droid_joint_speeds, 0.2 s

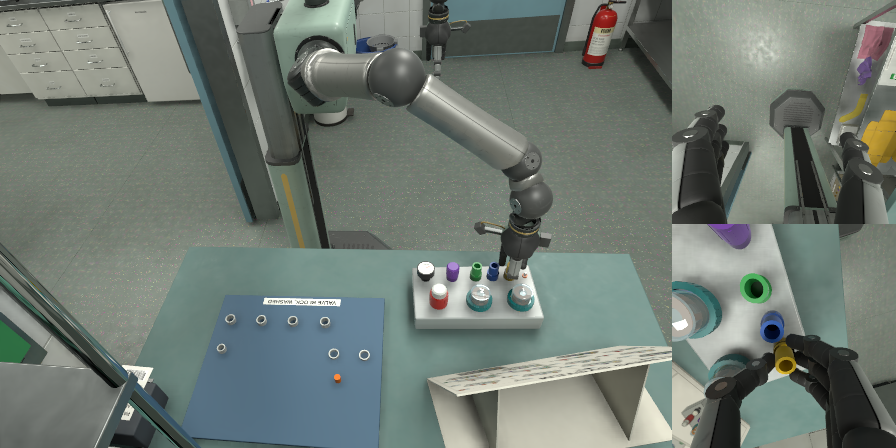R joints -52 133 7 79 -37 36 42, 537 -544 88, 2 8 -100, 21 98 8, 17, tips 0 -17 145, 23 11 145, 0 18 147, -23 12 145. L joints 130 39 -110 135 -73 26 -85, 380 155 236, 0 0 -100, 0 -100 0, 126, tips 0 76 145, 23 -74 147, 0 -74 147, -23 -74 147. Torso joints 770. Base. Camera 312 -1235 945, -17 68 -71, 99 12 -12

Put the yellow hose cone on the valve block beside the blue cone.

[-0.01, 0.00, 0.00, -0.01, 0.00, 0.00, 0.00, 0.87, 0.000, -0.023, 0.006, 0.000, 0.000, 0.000, 0.000, 0.034, 0.011, 0.000, 0.000, 0.000, 0.00, 0.00, 0.00, -0.01, 0.00, 0.00, 0.00, 0.00, 0.000, 0.000, 0.000, 0.000, 0.000, 0.000, 0.000, 0.000, 0.000, 0.000, 0.000, 0.000, 0.000, 0.000, 0.000, 0.00]
